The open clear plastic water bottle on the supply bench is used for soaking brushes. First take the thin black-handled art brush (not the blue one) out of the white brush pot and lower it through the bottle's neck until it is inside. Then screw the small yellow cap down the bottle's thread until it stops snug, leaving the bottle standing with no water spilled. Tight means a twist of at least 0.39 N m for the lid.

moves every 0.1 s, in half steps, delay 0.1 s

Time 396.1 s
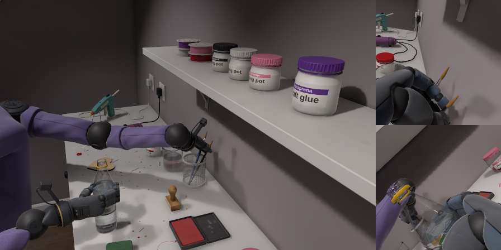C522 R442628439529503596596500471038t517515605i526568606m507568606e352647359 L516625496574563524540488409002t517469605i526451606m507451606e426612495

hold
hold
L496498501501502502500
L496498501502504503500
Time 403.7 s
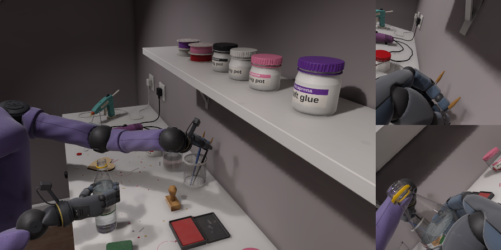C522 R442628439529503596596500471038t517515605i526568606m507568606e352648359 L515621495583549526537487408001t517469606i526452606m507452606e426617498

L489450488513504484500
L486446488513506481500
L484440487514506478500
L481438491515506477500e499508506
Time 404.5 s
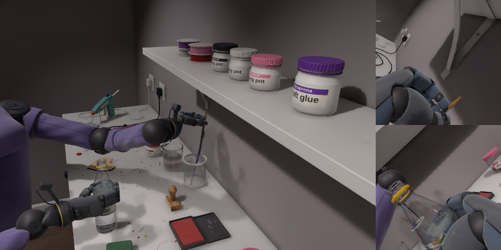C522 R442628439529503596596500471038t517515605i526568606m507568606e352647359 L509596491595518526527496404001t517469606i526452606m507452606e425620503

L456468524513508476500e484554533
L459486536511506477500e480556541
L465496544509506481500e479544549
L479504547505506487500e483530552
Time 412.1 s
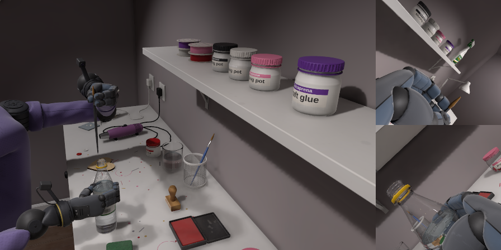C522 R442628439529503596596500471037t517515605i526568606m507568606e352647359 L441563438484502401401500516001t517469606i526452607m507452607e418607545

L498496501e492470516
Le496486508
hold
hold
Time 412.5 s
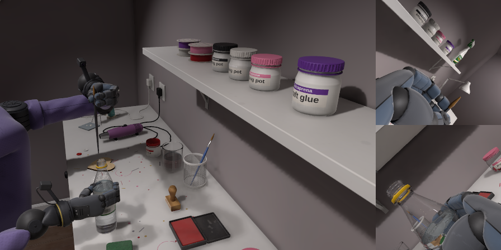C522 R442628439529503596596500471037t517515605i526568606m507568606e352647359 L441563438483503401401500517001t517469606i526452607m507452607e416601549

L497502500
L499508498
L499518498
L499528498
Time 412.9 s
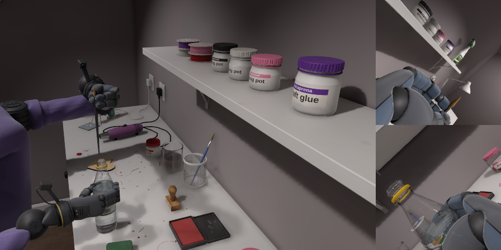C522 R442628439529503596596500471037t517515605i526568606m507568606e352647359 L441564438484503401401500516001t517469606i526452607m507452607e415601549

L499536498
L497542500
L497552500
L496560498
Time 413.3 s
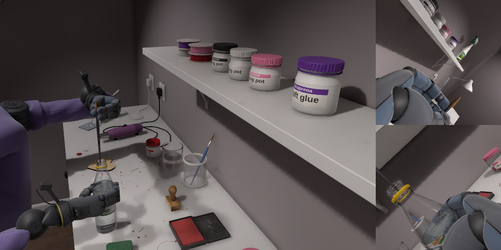C522 R442628439529503596596500471037t517515605i526568606m507568606e352647359 L441574438483502401401500517001t517469606i526452607m507452607e414605551

L495566496e490530510
L495570496e489532508
L498570497e491536504
L497566495e491538501
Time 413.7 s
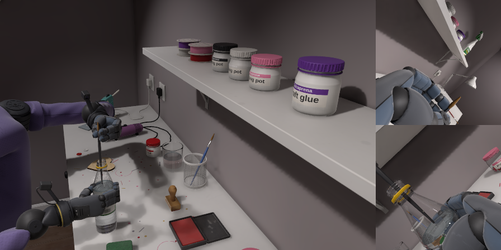C522 R442628439529503596596500471037t517515605i526568606m507568606e352647359 L441588438483502401401500517001t517469606i526452607m507452607e412612553

Rt502527493i500481495m500490498 L495550496
L496532498
L497516500
hold
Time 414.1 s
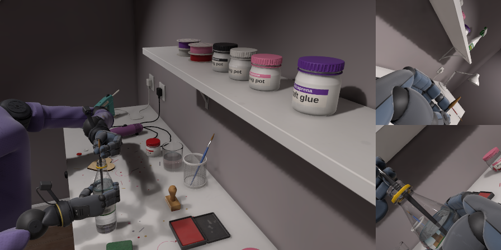C522 R442628439529503596596500471037t517515605i526568606m507568606e352647359 L441599437483502401401500517001t517469606i526452607m507452607e410619554

hold
hold
Lt500498499i500501499m500502499
Lt499500500i500499500m500501500
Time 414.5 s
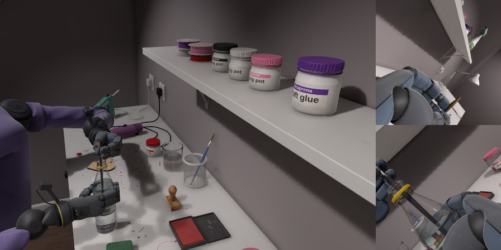C522 R442628439529503596596500471037t517515605i526568606m507568606e352647359 L441599437483502401401500517001t517469606i526452607m507452607e409619554

Lt500502500i500498500m500498500
Lt500504500i500495500m500495500
Lt500506500i500492500m500492500
Li500494500m500494500
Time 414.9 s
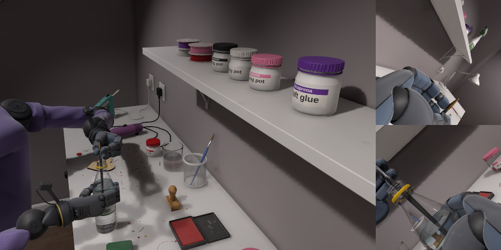C522 R442628439529503596596500471037t517515605i526568606m507568606e352647359 L441599437483502401401500517007t517472606i526449607m507449607e409619554

Lt500503500
hold
L495494503503498500500t500510500i500490500m500490500
L495492511506496501500t500517500i500483500m500485500
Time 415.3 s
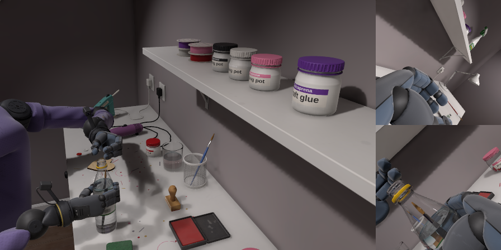C522 R442628439529503596596500471037t517515605i526568606m507568606e352647359 L441599437483502401401500517016t517476606i526444607m507444607e409619554

L494486526510494503500m500485500
L493478542513492505500
L493478552521488509500
L494488553534482513500
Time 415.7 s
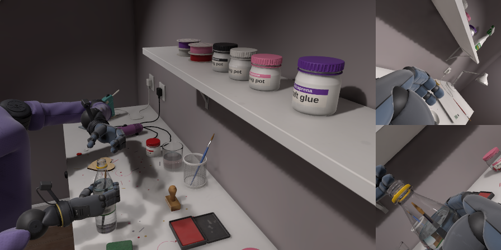C522 R442628439529503596596500471037t517515605i526568606m507568606e352647359 L441596444489510401401495511048t516492606i526428607m507428607e407613559

L495504552546474519500
L495520552556468524500
L496530550562466525500
L498534548565466525500
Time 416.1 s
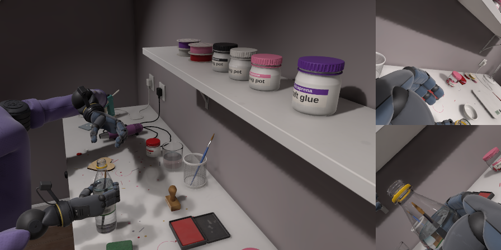C522 R442628439529503596596500471037t517515605i526568606m507568606e352647359 L441599456504544410403481486049t517492606i526427607m507427607e404604563

L495540548563464526500e543474450
L485546548559466524500
L472556547558468523500
L462566547555470522500e527478459
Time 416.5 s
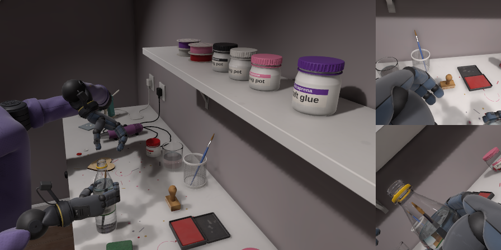C522 R442628439529503596596500471037t517515605i526568606m507568606e352647359 L439610468512579440415478453049t517492606i526427607m507427607e412599554

L459564542548472520500e518468467
L462556537542476517500e512460472
L464552533538478515500e507448473
L467556533536478513500e507450473
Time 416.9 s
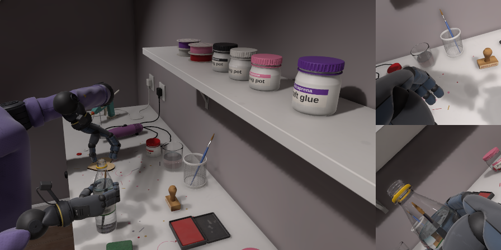C522 R442628439529503596596500471037t517515605i526568606m507568606e352647359 L431624478508596473429487431049t517492606i526427607m507427607e416592547

L469562532538480515500e512460465
L477564523529484514500e512472462
L486560512519488509500e512480465
L493546505511494505500e511486470
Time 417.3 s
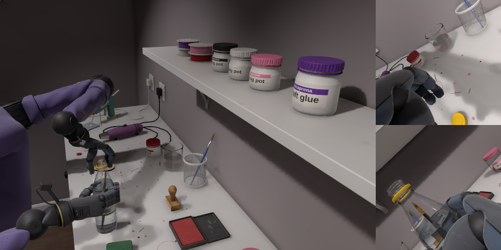C522 R442628439529503596596501471037t517515605i526568606m507568606e352647359 L426637484501600497440498420049t517492606i526427607m507427607e418583541

L496530501506498501500e508494480
L497514500e505500489
L497504500500500500500
hold
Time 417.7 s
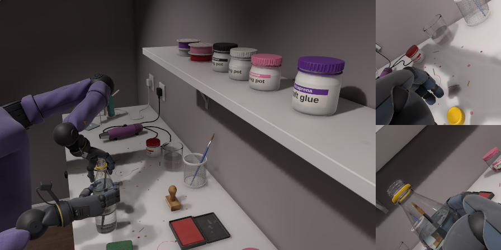C522 R442628439529503596596500471037t517515605i526568606m507568606e352648359 L426644485500600500441500419049t517492606i526427607m507427607e419581537

hold
L497502500t500498500i500501500
L500508500t500492500i500505500m500502500e502496496
L501518502t500497500i500503500m500503500e500490493
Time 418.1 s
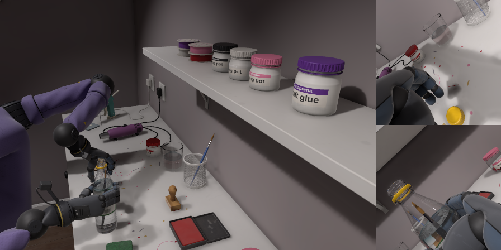C522 R442628439529503596596500471037t517515605i526568606m507568606e352648359 L426644485500600500441500419049t517492606i526427607m507427607e419582537

L502524503500500500500t500493499i500505499e503496493
L502528503t500501500i500501500
L502526503t500501500i500501500m500501500
L501524502
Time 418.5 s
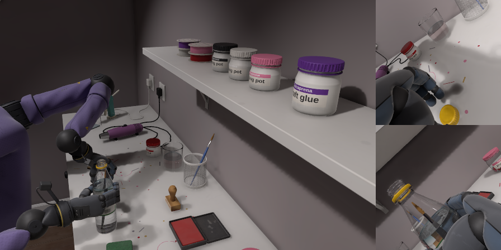C522 R442628439529503596596500471037t517515605i526568606m507568606e352647359 L426649485500600500441500419040t517486605i526431607m507431607e419581536

L498520501
L497512500
L497506500
hold
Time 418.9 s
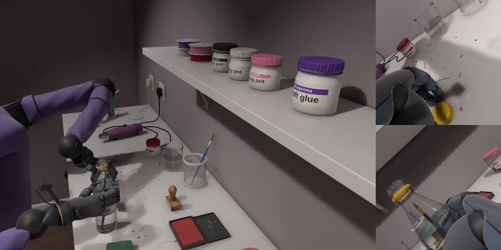C522 R442628439529503596596500471037t517515605i526568606m507568606e352647359 L427654486500600500441500419041t517488605i526431607m507431607e420584535

hold
Lt500495500i500505500m500505500
hold
Li500505500m500505500
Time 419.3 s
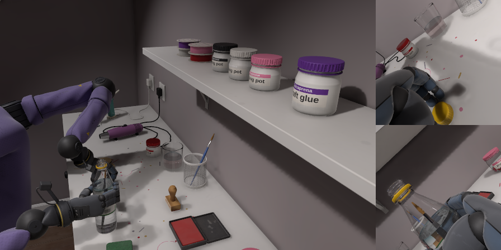C522 R442628439529503596596500471037t517515605i526568606m507568606e352647359 L427654486500600500441500419038t517486606i526433607m507433607e421584535

L497500500t500496500i500505500m500505500
Lt500496500i500505500m500505500
Li500505500m500505500
Lt500496500i500505500m500505500
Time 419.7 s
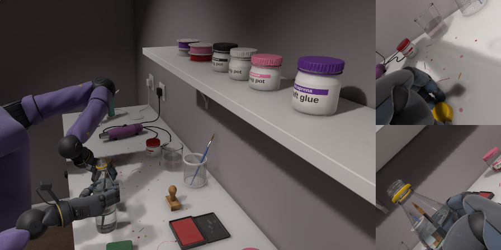C522 R442628439529503596596500471037t517515605i526568606m507568606e352647359 L427654486500600500441501419029t517482606i526437607m507437607e421584535

Lt500501500i500505500m500500499
Li500506500m500499500
hold
Lm500499500
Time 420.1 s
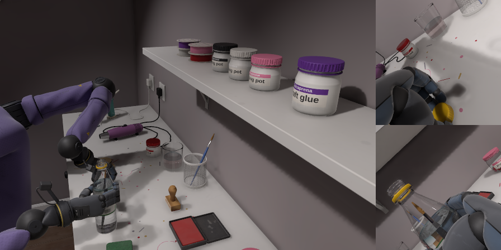C522 R442628439529503596596500471037t517515605i526568605m507568606e352647359 L427654486500600500441501419028t517483606i526439607m507439607e421584535

hold
Li500506500
Lt500494499i500504499m500503499
Lt501483496i500512496m500507498
Lt502473492i500518493m500510497
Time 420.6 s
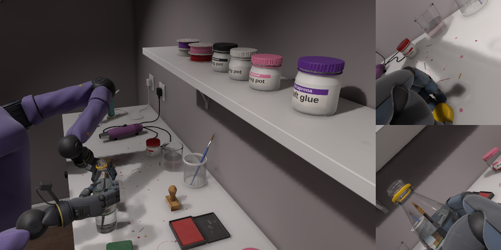C522 R442628439529503596596500471037t517515605i526568605m507568605e352647359 L427654486500600500441501419027t517483606i526440607m507440607e420584535

Lt503471490i500520491m500511496
Li500520491m500512496
hold
hold
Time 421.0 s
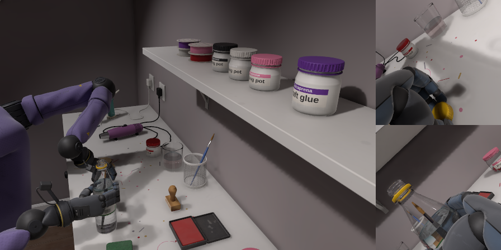C522 R442628439529503596596500471037t517515605i526568605m507568605e352647359 L427654486500600500441500419022t517479605i526441606m507441606e421584535

hold
L497490500
L496478498
L499458496500496500500
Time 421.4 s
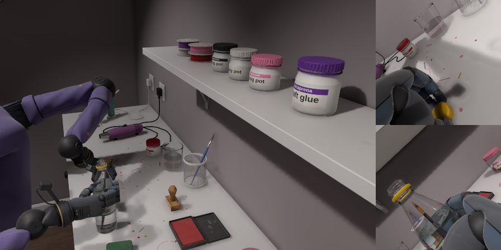C522 R442628439529503596596500471037t517515605i526568605m507568605e352647359 L427654486500600500441500419022t517479605i526442606m507441606e420584535

L500438490500492500500
L502420482500488500500e490448485
L503410473498486501500e479416471
L506402467500482500500e473406463
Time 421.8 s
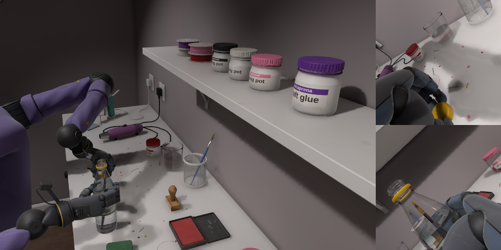C522 R442628439529503596596500471037t517515605i526568605m507568605e352647359 L427642484500600500446500416022t517479605i526442606m507442606e419577535

L507398465500482500500e468414459
L507398465500482500500e472432461
L509400464500482500500e471440459
L510404459500482500500e470442450
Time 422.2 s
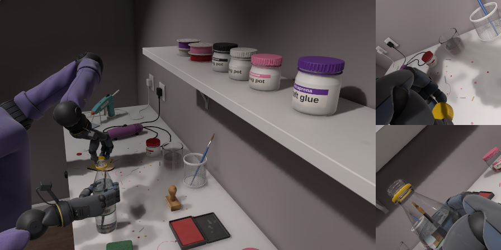C522 R442628439529503596596500471037t517515605i526567605m507568605e352647359 L429621477500600500457500410022t517479605i526442606m507442606e412559527

L511412453500480500500t501472490e478456442
L514428436500476500500e480462421
L519448423500474500500e483472400
L523460412500474500500e490490389
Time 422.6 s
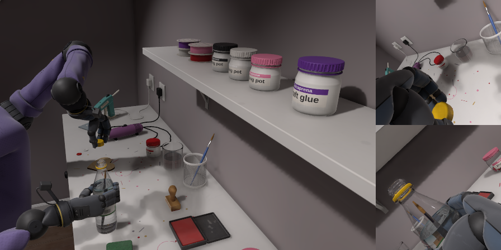C522 R442628439529503596596500471036t517516605i526567605m507568605e352647359 L432605468499600500470500405022t517479605i526442606m507442606e407548515

L524468409499474498500e493506387
L521480416499474498500e486510387
L518492426500476500500e477512391
L516500440500480500500e476518401
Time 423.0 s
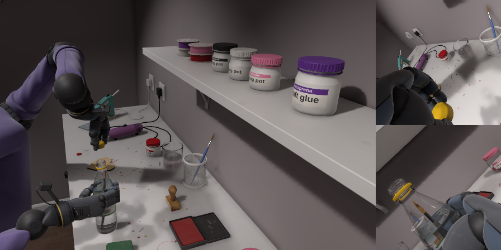C522 R442628439529503596596501471036t517516605i526567605m507567605e352648359 L438597447499600500492500400022t517479605i526442606m507441606e404547491

L511506450499484498500e480524416
L507508468499490498500e488522445
L504504485e494514470
L500500497e502510486
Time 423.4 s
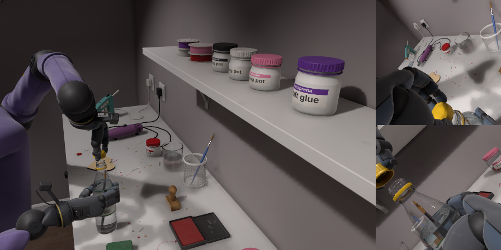C522 R442628439529503596596500471036t517516605i526567605m507567605e352648359 L441598436499600500504500400022t517479605i526442606m507441606e399550474

hold
hold
hold
hold
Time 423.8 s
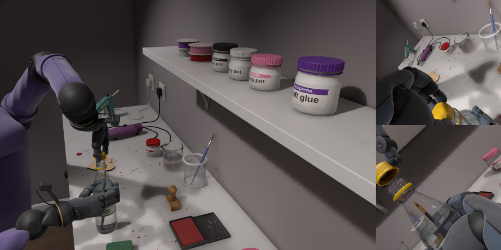C522 R442628439529503596596500471036t517516605i526567605m507567605e352648359 L441599436499600500504500400022t517479605i526442606m507441606e399551473

hold
hold
L498498504
hold
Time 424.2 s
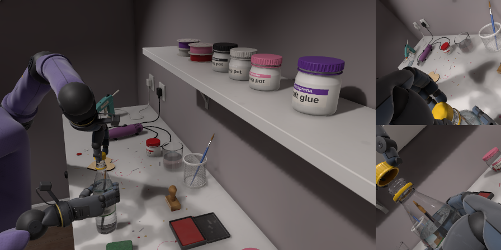C522 R442628439529503596596500471036t517516605i526567605m507567605e352648359 L441599436499600500504500400022t517479605i526442606m507441606e399551473

L498498504
hold
hold
L496500501
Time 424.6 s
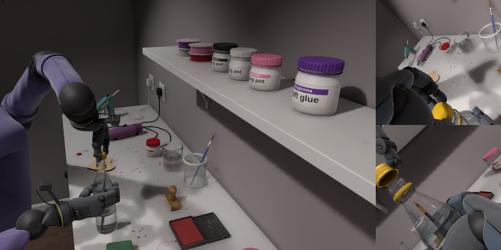C522 R442628439529503596596500471036t517516605i526567605m507567606e352647359 L441599436499600500504500400022t517479605i526442606m507441606e399551474

L494504502500498500500
L494510502e514512502
L495512503e518514504
L497514502e517516503
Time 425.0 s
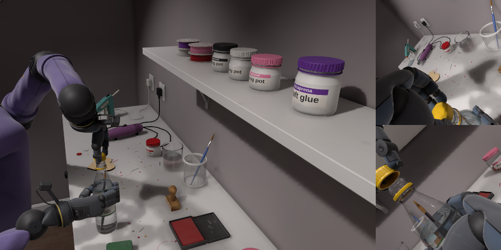C522 R442628439529503596596500471035t517516605i526567605m507567606e352647359 L441600436499600500505500400022t517479605i526442606m507441606e400551474

L498514501e516516501
L498510501e516516501
L497510502e513514501
Le510514497
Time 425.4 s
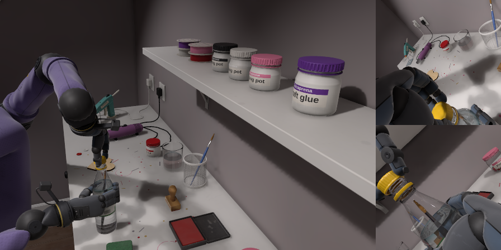C522 R442628439529503596596501471035t517517605i526567605m507567606e352647359 L440602436500600500505500400022t516479605i526442606m507442606e402552476

hold
hold
hold
L498502501
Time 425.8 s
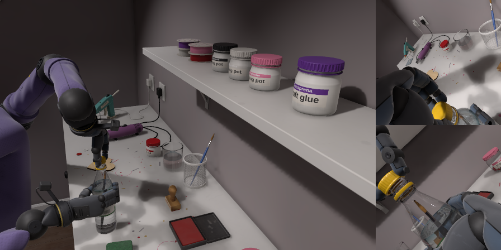C522 R442628439529503596596501471035t517517604i526567606m507567606e352648359 L440602436500600499505499400022t516479605i526442606m507442606e403553477

L498498501e496502488
L500498500e494502487
L500496500e496504488
L498500501e501508492
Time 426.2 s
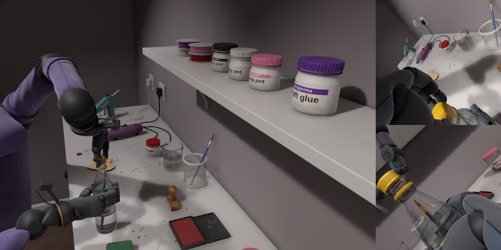C522 R442628439529503596596501471035t517517604i526567606m507567606e352647359 L441602436499600500505500400022t516479605i526442606m507442606e402553476

L497504502e505508497
L497506502e509510499
L498506501e510512500
Rm500489499
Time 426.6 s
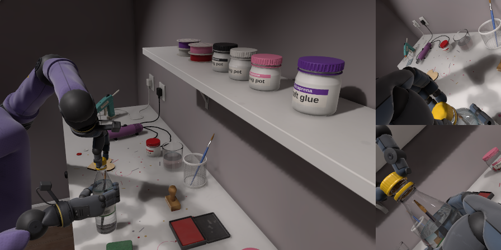C522 R442628439529503596596500471035t517517604i526567606m507567606e352648359 L441603436499600500505500400022t516479605i526442606m507442606e403553476

hold
hold
L498502501
L498502501500520500500
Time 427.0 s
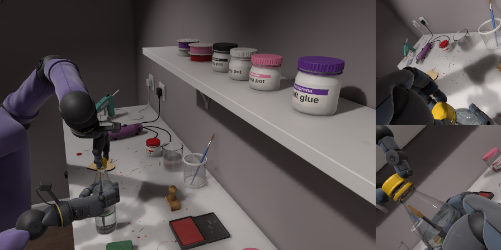C522 R442628439529503596596500471034t517517604i526567606m507567606e352647359 L441603436500600500505500400022t516479605i526442606m507442606e403554476

L498502501499558498500
L498502501499584498500
L498502501500592500500e512484558
L498502501500594500500
